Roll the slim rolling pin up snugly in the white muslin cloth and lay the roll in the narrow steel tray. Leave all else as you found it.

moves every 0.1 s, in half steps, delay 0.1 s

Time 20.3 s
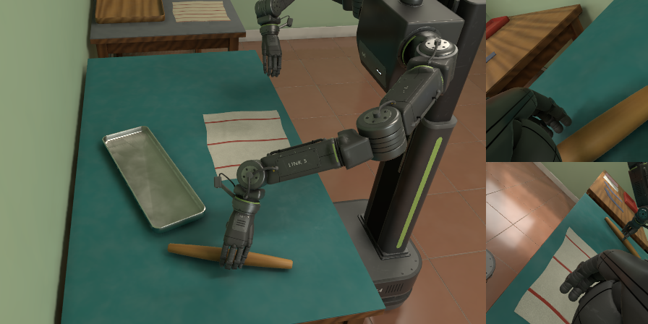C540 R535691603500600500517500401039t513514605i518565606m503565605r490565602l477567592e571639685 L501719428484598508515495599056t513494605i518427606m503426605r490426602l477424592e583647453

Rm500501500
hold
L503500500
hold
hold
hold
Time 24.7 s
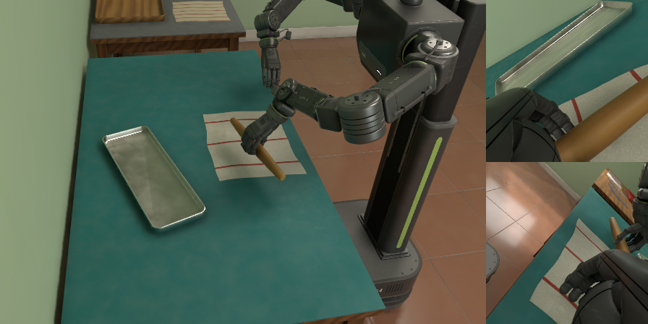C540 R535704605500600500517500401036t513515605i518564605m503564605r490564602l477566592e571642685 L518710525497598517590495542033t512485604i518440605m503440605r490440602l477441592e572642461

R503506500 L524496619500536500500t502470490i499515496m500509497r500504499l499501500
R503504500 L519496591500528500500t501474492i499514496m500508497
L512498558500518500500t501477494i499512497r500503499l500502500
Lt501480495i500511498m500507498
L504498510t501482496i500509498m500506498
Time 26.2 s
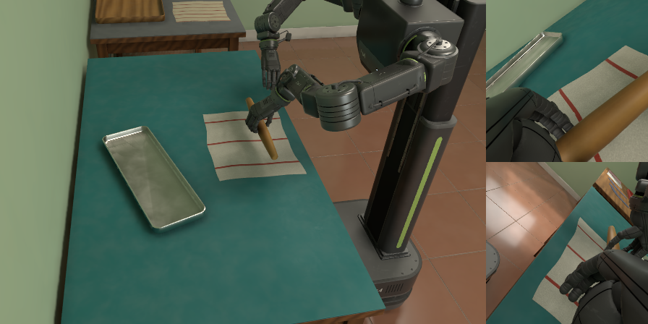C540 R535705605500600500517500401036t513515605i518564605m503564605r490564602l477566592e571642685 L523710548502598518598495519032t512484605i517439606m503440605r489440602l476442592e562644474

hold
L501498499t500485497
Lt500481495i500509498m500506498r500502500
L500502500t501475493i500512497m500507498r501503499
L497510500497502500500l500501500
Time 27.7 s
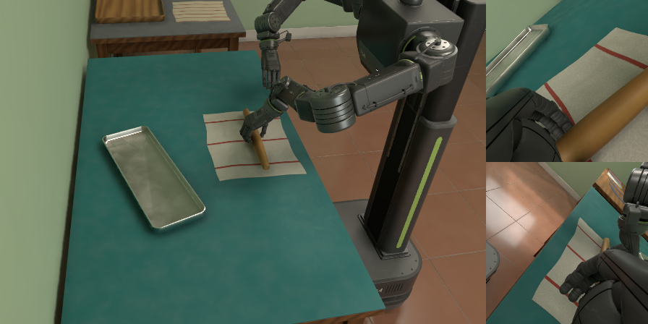C540 R535705605500600500517500401036t513515605i518564605m503564605r490564602l477566592e571642685 L519721549504599513599494514032t513484605i518439605m504440605r490440602l477442592e561649479

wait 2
Lt500488498i500506499m500504499r500501500
Lt500498500i500501500m500501500l500501500
Lt500501500i500499500m500499500r500499500l500499500
Lt500501500i500498500m500498500r500498500l500498500
Lt500501500i500498500m500498500r500497500l500497500
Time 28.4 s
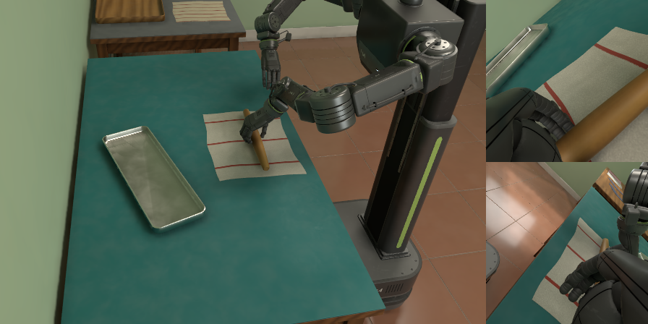C540 R535705605500600500517500401036t513515605i518564605m503564605r490564602l477566592e571642685 L519721549504599513599494514034t513486605i518438606m504439605r490440602l477443592e561649479

Lt500502500i500497500m500497500r500497500l500496500
Lt500506500i500493500m500493500r500492500l500489500
Ll500488500
Lt500503500l500492499
hold
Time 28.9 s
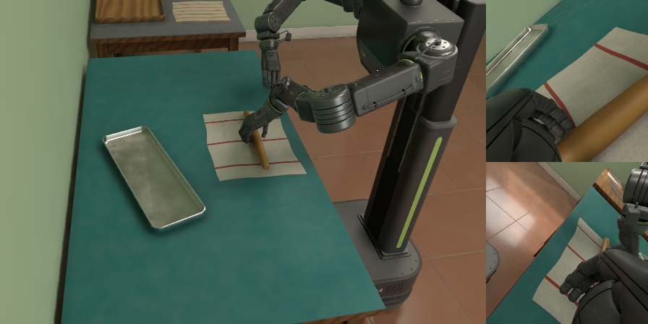C540 R535705605500600500517500401036t513515605i518564605m503564605r490564602l477566592e571642685 L519721549504599513599494514044t513490605i518433606m504433606r490433603l477433592e561649479

R503500497 L501496499
R504502496 L501484499
R504504493 L504470496499502501500
R504506490 L510452493499508501500
R504508484 L521446485497520503500e510458470
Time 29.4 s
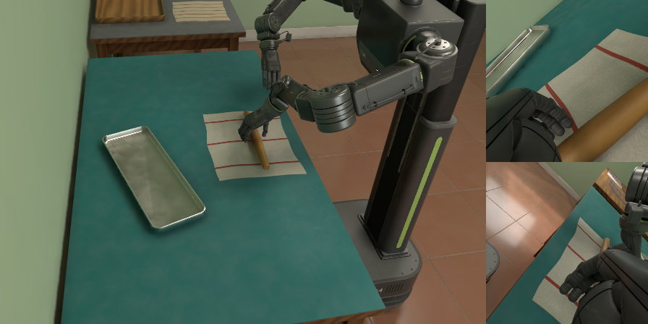C540 R535706605500600500517500401036t513515605i518564605m503564605r490564602l477566592e570642685 L519720549504599512599494514048t513491605i518430606m504431605r490430602l477428591e561648478

R507512479 L534452472496536504500e522454454
R507516473 L550466460494550506500e536456437
R509520469 L560480450491562506500e549460424
R507522468 L567490446490568507500e557466421
R507522468 L570496443490572507500e560462427
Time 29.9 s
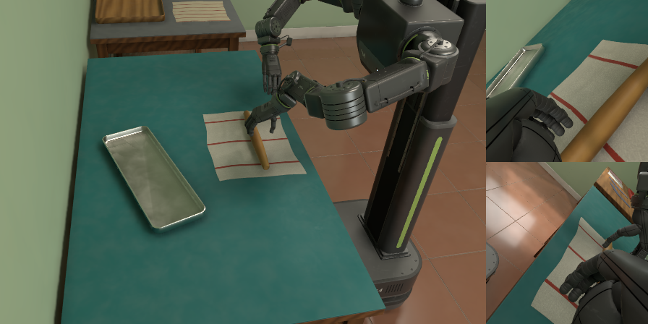C540 R536708601500600500517500401036t513515605i518564605m503564605r490564602l477566592e568644683 L525712544503600508600498491048t513491605i518430606m504431605r490430602l477428591e565640469

R509522469 L571498444490572507500
R509522466 L569502444491574506500
R509522466 L566506447494574506500
R509524466 L561514448497574503500e559470454
R509522469 L559520451499576501500e551468461
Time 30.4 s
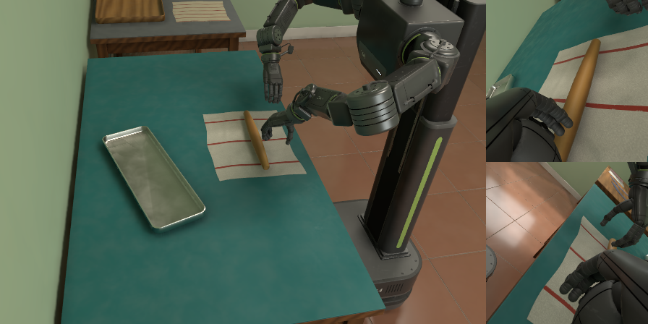C540 R537712595500600500517500401036t513515605i518564605m503564605r490564602l477566592e563648680 L537712534501600501587500450048t513491605i518430606m504431605r490430602l477428591e577633455

R509522469 L554524453500576500500e534462478
R507520473 L550524457500572500500e510444499
R506516477 L543520461500564500500e494440511
R506512483 L537518464500556500500e493458513
R504508487 L529514469500546500500e506484497
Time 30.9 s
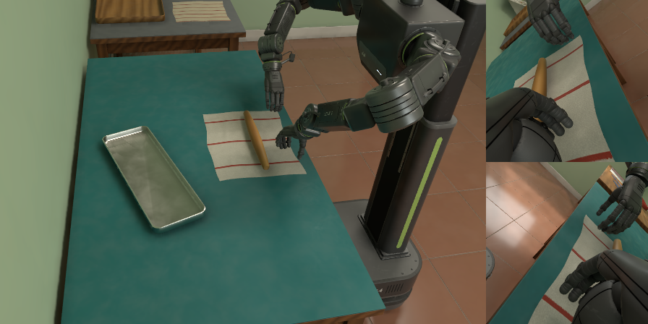C540 R538717589500600500517500401036t513515605i518564605m503564605r490564602l477566592e560651676 L549716524500600500548500412048t513491605i518430606m504431605r490430602l477428591e584626451

R504506490 L523512475500538500500e521516482
L517508483501528501500e526532480
Le520524483
hold
hold
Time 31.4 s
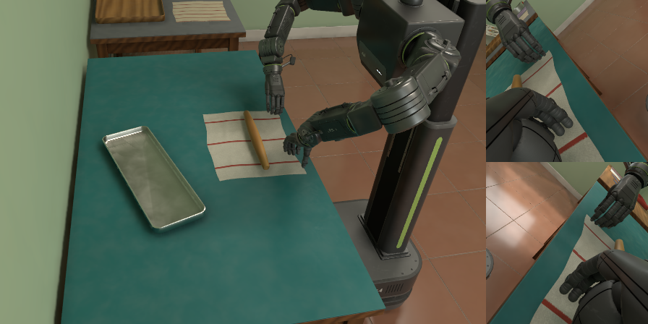C540 R539719587500600500517500401036t513515605i518564605m503564605r490564602l477566592e558652675 L553719519500600500526500403048t513491605i518430606m504431605r490430602l477428591e587627449

hold
R501500499
hold
hold
hold
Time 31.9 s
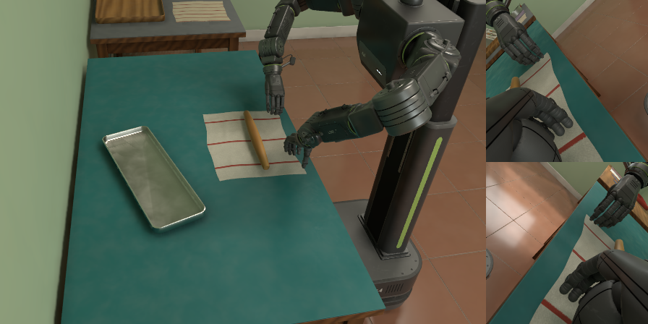C540 R539719587500600500517500401036t513515605i518564605m503564605r490564602l477566592e558652675 L553719519500600500524500403048t513491605i518430606m504431605r490430602l477428591e587627448

L503498503
hold
hold
hold
R503500500 L501502501t500498500m500501500r500501500l500502500
R503508500 L501508501t500494500i500504500m500505500r500505500l500506500e499510499
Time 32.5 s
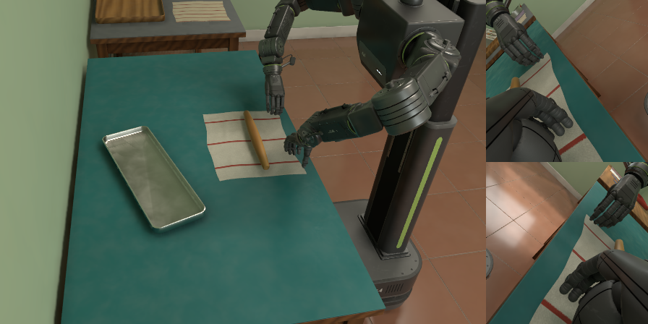C540 R539719587500600500517500401036t513515605i518564605m503564605r490564602l477566592e558652675 L553718520500600500524500403048t513491605i518430606m504431605r490430602l477428591e587627449

R503516500 L499516501e494520503
R503526500 L497526503i500505500r500504500e496536501
R503532500 L497532503t500495499e500542497
R500530500 L499530501t501484497i499508499m500505499e501542496
R501522501 L500522500t500500499i500501500m499501500e506532497
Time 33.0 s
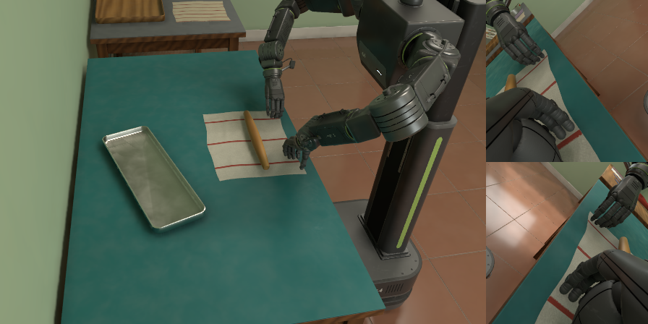C540 R539722587500600500517500401036t513515605i518564605m503564605r490564602l477566592e558653674 L552722520500600500524500403037t513485605i518435606m504436605r490435603l477434591e587631449

R503514500 L501512501t500504501e504524499
R503506500 L501506501m500498500
Li500497500
Lt500504500i500496500m500498500
Lt500505500
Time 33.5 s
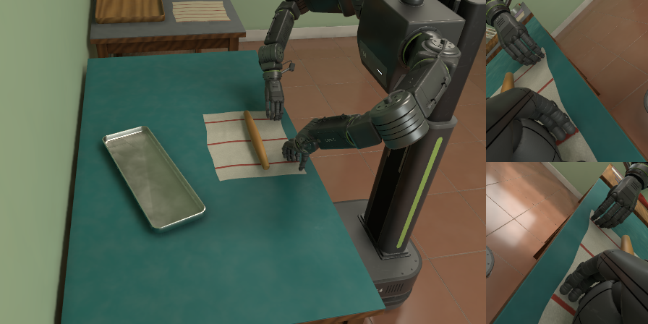C540 R539724587500600500517500401036t512515605i517563605m503564605r490564602l477566592e558654673 L552724520500600500525500403032t513482604i518439605m504437605r490436603l477434591e588635448

hold
Rt500503500i501497500m500497500r500497500l500498500 Lt500500501i500500501m500502501r500503500l500504500
R503506497t500505500i500495500m500495500r500495500l500495500 L501504501t500498501i500503501m500504501r500506500l500506500
R503506494r500495500 L500504506t500497500i500504500l500506500e499510501
R504506490t500505500i500495500m500495500r500495500l500495500 L500506511t500495500i500505500m500505500r500506500l500506500e496516504
R504506484t501505500i500495500m500495500r500495500l500495500 L498506516i500506500m500506500r500506500l500505500e493516504
R506506483t501505500i500495500m500495500r500495500l500495500 L498504518t500496500m500505500r500506500l500505500e493520507
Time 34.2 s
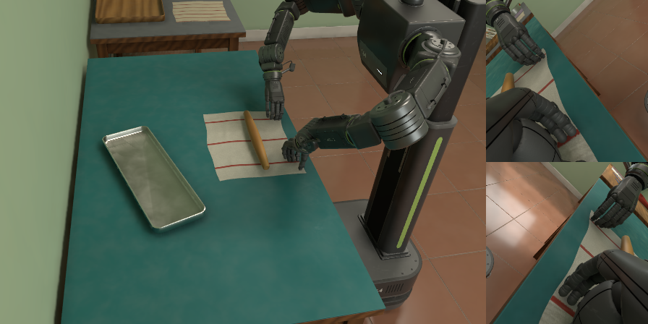C540 R539724586500600500517500401029t512518605i517560605m503558605r490559602l477561592e557654673 L552724521500600500524500403027t513481604i518442605m503441605r490442603l477441591e587636448

R506506480t501506500i500495500m500495500r500495500l500495500 L498504521t500495500i500505500m500505500r500506500l500504500e491516506
R506504480500498500500i500496500m500495500r500495500l500495500 L498504521t500494500i500505500m500505500r500506500l500505500e493522507
R506504480t500507499i500496500m500495500r500495500l500495500 L497504520t500494500i500505500m500505500r500506499l500504500e493522507
R507504485t500507499i500496500m500495500r500494500l500495500 L498504516t501493500i500505500m500505500r500506499l500504500e497520503
R504504490t500507499i500496500m500495500r500494500l500495500 Lt501492499i500505500m500505500r500506500l500504500e500520503
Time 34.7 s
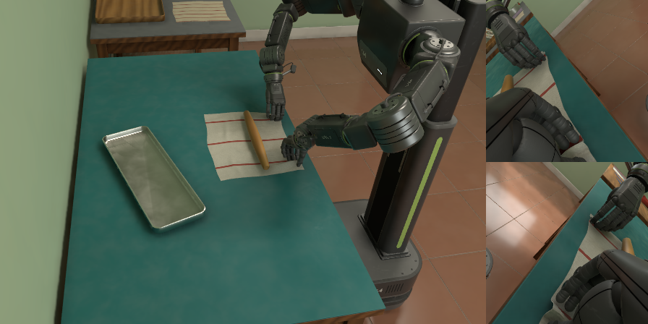C540 R540724583500600500517500402019t512520605i517552605m503551605r490552602l477554592e555655671 L551724524500600500525500403016t512478605i517451605m503448605r490451603l477448591e586639449

Rt501505500i500496500m500495500r500494500l500494500 Lt501492499i500505500m500505500l500504500
Rt501505500i500497500m500495500r500494500l500494500 Lt501492500i500505500m500505500r500505500l500504500
Rt501504500i500496500m500495500r500494500l501494500 Lt500494500i500505499m500505500r500505500l500504500
R503504500t500505500m500495500r500495500l501494500 Lt500494500i500505499m500505500l500504500
Rt500505500i500496500m500495500 Lt500491499m500506500l500505500
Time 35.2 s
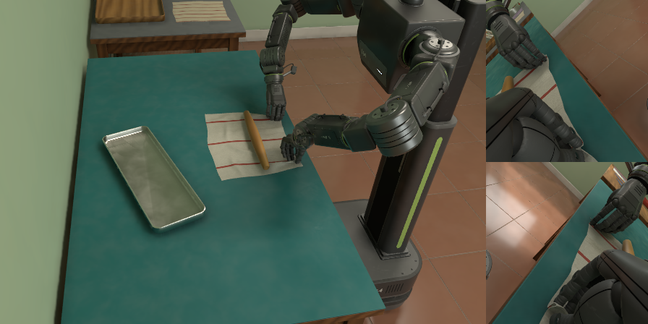C540 R540724581500600500518500402002t512529604i517545605m503542605r489542603l476544592e555656670 L551724525500600500525500403000t512470605i518458605m503457606r490460602l477455592e587640449

Rt500506500i500496500m500497500 Lt501489497i500505498m500502499l500504500
Rt501503500i500495499 L501506501t502482493i499509496m500503497l500503500
Rt501507498i500497499 Lt503476490i498512494m501505496
Rt502514496i500494498m500496498
R497502500500502500500t502521492i499491496m501494497 L499502501500500500500e504512499
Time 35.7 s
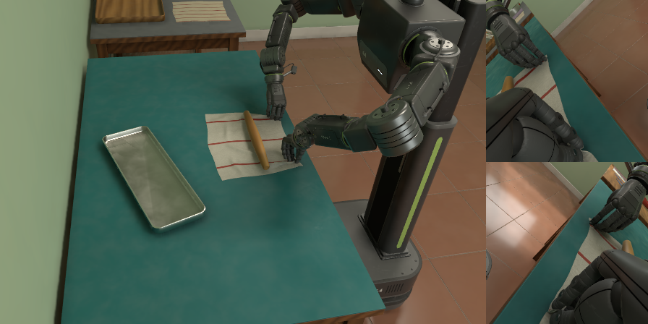C540 R540724581500600500518500402000t512529606i518542605m503540606r490539603l477540592e555656670 L551724525500600500525500403000t512468605i519459605m503459605r490462602l477460592e587641449

R487492498500506500500t503523491i499490496m501493497 L489492500500496500500i497511495
R476478495500510500500 L479478496500492500500
R462462492500514500500 L463460491500486500500
R451448490500518500500t502522491 L455448488500480500500
R444446488503526500500 L449446488497472500500
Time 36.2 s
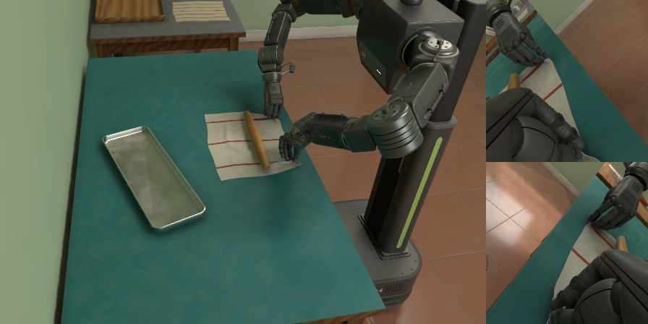C540 R537722581500600500514500401000t512531605i519539605m503540607r490539603l477540592e554655670 L548722525500600500528500404000t512466605i520461605m504459605r490462602l477460592e588641448

R439450487506534500500 L444450488496466499500
R439456487508542500500 L441456488493458496500
R439462487508546500500 L439462489492456497500
R446468488508542500500 L448468489492458497500e479478512
R459474490506536500500 L458474491493466499500
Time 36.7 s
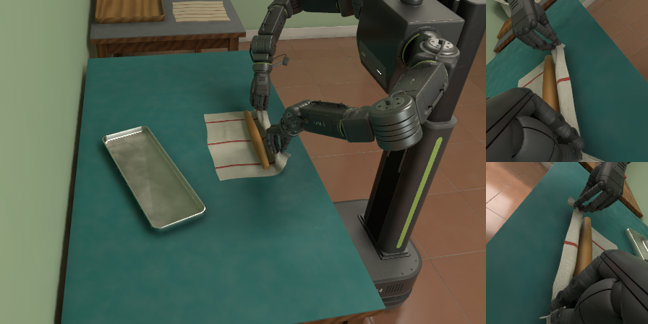C540 R525713578501600504492504400000t512532605i519540605m503540607r490539603l477540592e551652668 L537713522502600497549496413000t512466605i520461605m504459605r490462602l477460592e586636449

R475484494 L475484494496478499500
R489492497501512501500
L497496500
hold
hold
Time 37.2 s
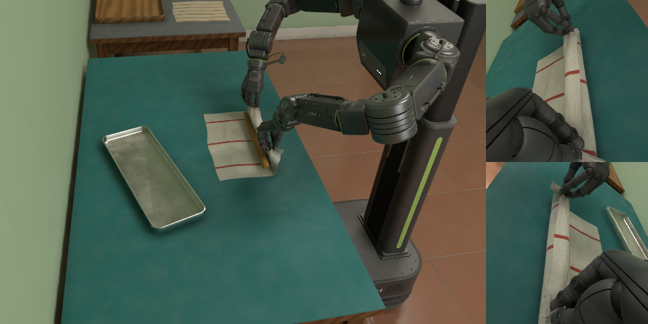C540 R520710577502600506476507403000t512532605i519540605m503540607r490539603l477540592e549651666 L532710521504600495561493421000t512466605i520461605m504458605r490462602l477460592e584634450

hold
hold
hold
R501500501
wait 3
R497502500503506500500 L496500499499494499500
R489504497504512499500 L487504498497486497500
R476506493507524499500 L473506495496476496500
R463510491509534497500 L462512492493466493500
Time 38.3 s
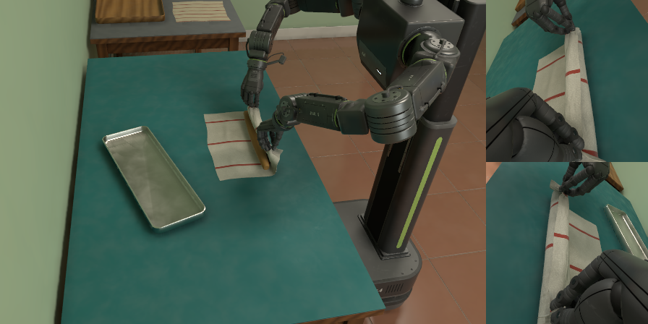C540 R519710577502600507475507403000t512532605i519540605m503540607r490539603l477540592e549652665 L531709521504600494562493422000t512466605i520461605m504458605r490462602l477460592e584634450

R458516491510538496500 L458516491493462493500
R458522491509538497500 L458522491493462496500
R465530493507532499500 L465530493494468497500
R470532493503526500500e486514474 L470534493496474499500
R480530494501518501500 L480530494499482499500
